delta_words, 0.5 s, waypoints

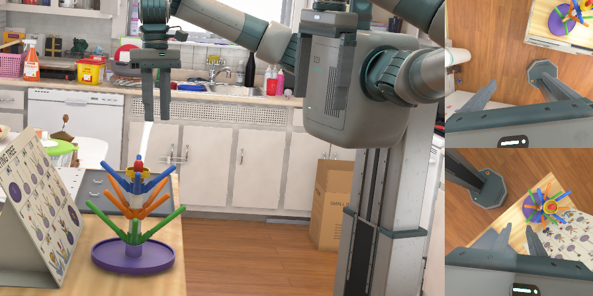R -136 307 1677, 10 99 -11, -70 0 -72, 40. L 203 176 1313, 0 100 0, -42 0 91, 128. Camera 1519, 2 22 98, 100 -9 0

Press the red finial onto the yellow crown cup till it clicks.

R right 10 up 5 away 56 tipaway 1 L right 0 tipaway 0
